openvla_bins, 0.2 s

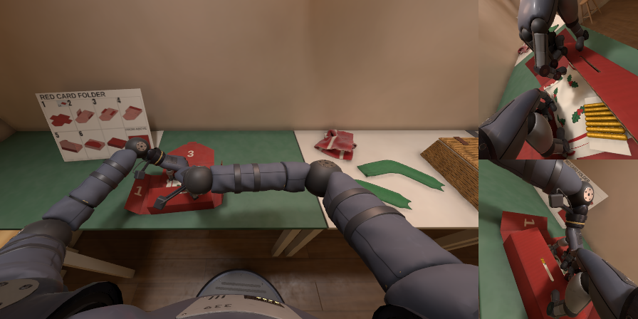R -188 111 590, -6 61 79, -64 -63 44, 28, tips 16 17 106, 16 77 108, 7 43 74, -9 40 66, -21 39 59. L -244 87 698, 1 66 75, -99 12 -9, 21, tips 17 -22 106, 17 -72 108, 6 -43 74, -10 -40 66, -21 -39 59. Base. Camera 580, 0 -66 -75

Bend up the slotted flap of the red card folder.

128 132 114 123 127 121 74 128 128 128 128 128 128 128 128 128 128 128 128 128 128 128 128 128 128 128 128 128 61 128 128 128 128 128 128 128 128 128 128 128 128 128 128 128 128 128 128
